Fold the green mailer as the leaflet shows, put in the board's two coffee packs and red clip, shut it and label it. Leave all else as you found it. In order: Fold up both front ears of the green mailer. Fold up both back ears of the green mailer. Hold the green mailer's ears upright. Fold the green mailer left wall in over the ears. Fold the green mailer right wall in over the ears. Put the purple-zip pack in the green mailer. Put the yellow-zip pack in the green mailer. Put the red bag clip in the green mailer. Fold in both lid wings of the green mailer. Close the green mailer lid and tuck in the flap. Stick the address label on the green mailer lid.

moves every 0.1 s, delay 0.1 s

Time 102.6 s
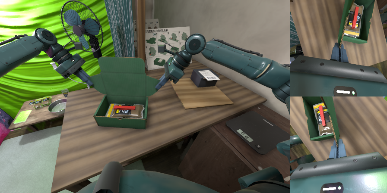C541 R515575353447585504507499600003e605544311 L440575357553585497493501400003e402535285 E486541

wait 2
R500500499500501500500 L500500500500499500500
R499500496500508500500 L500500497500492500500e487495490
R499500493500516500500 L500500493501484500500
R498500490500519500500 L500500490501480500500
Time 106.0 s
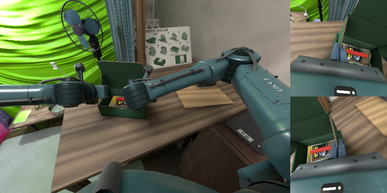C541 R500580349508558581599502488002e566537327 L454581351503558582600498498002e389527272 E486541

R500511498515500499500 L500510498514500500500e495523499
R500508499509500499500 L500507498509500500500
hold
hold
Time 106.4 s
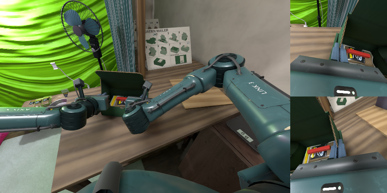C541 R500585348509540591599503489002e561541328 L454586350504540591600497497002e387537272 E486541

R500501500
L500500501
hold
R500501500499500500516
hold
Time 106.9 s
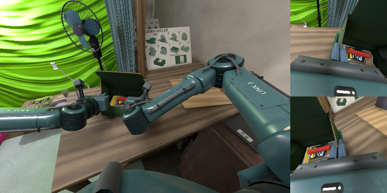C541 R500585348509540591599503489002e561541328 L454585350504540591600497497002e387537272 E486541

hold
hold
R499501497
R496503478e480490501 Le500501500
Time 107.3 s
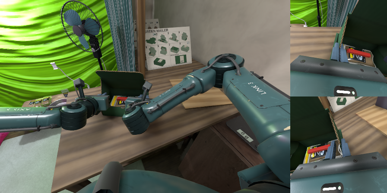C541 R500585348509541591599503489018e561541328 L454585350504541591600497497002e387537272 E486541

R496504462499499499500e460466498
R503498470494498496500e475453496
R512492488488497494505e506455494
R516490497484495494500e525460492
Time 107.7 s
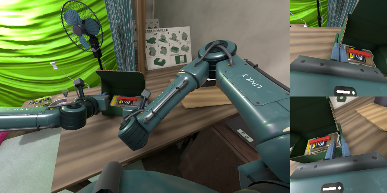C541 R499586337508544590600500491018e551530327 L454585350504541591600497497002e387537272 E486541

R515489497484494493503e529463490
R513488497484493493500e532473489
R511488498485493493500e534482490
R510487500486492492500e534486491
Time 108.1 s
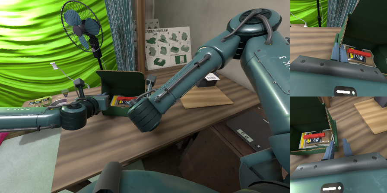C541 R505581336506562578599489500026e563515323 L454585350504541591600497497002e387537272 E486541

R509486500487490492505e530488489
R508485501487489492500
R507485502488488492500
R506485502489488492500
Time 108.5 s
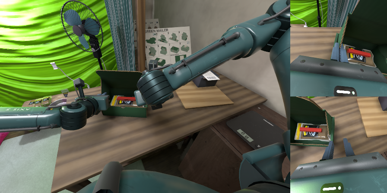C541 R509575336504575565596480517031e576510319 L454585350503541591600497497002e387537272 E486541

R505485502490487492505
R504485503490487492500
R504485503490487493500
R504484503490487493500
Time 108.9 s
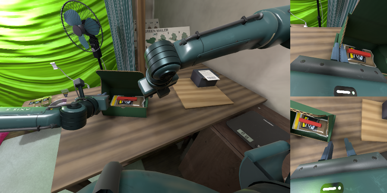C541 R511569337502584554588473538036e584508315 L454585350503541591600497497002e387537272 E486541

R503484504490486493505
R501484505490486493500
R499484506490486494500
R497484506491485494500e496495499
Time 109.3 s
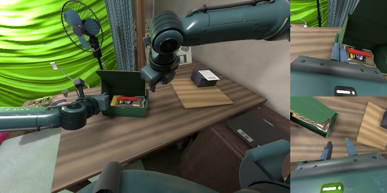C541 R513562338502591541576472559041e587507313 L454585350503541591600497497002e387537272 E486541

R496485507491485495505e493496501
R493484508491485496500e491497503
R492484509490485496500e489498504
R490485510491484496500
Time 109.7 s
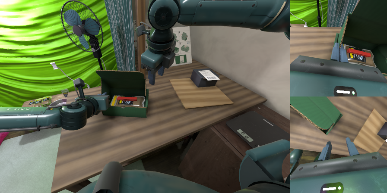C541 R511555341501596529559477577046e585506314 L454585350503541591600497497002e387537272 E486541

R487486511491484497505
R483488511491484498500
R478491512491485498500
R468496514492485498500
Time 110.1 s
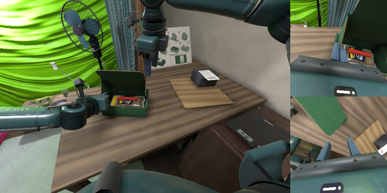C541 R505549346500599515539486591051e577506316 L454585350503541591600497497002e387537272 E486541

R458501516492485499505
R453504516493485499500e445506508
R455507514494486500500e446507504
R470519502497491500500e471510503
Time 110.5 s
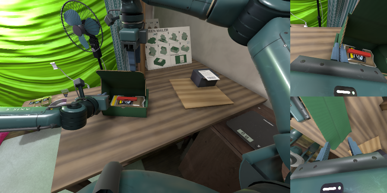C541 R489549352500600503517497598056e557508321 L454585350503541591600498497002e387537272 E486541

R488530489e498512505
R498530485e510510505
R500528489e509509504
R500526495
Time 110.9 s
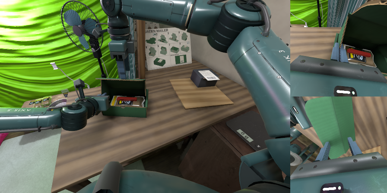C541 R481558349501600500509500600056e550512322 L454586350503541591600498498002e387537272 E486541

R501524499
R501521502
R501518504
R501516506
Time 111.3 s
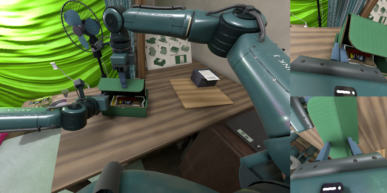C541 R481567348500600500509500600055e552516324 L454585350503540591600498498002e387537272 E486541

R502515507500501500496
R502516508
R502516508
R502514506
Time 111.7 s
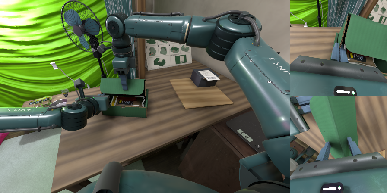C541 R481570351500600500509500600053e552518325 L454586351503541591600498498002e387537272 E486541

hold
hold
hold
hold
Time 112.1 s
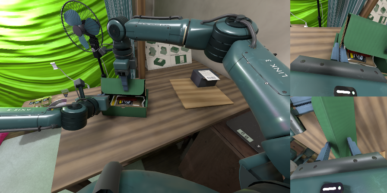C541 R481572352500600500509500600053e551519325 L454586351503541591600498498002e387537272 E486541

hold
L500499500500501500516
hold
hold
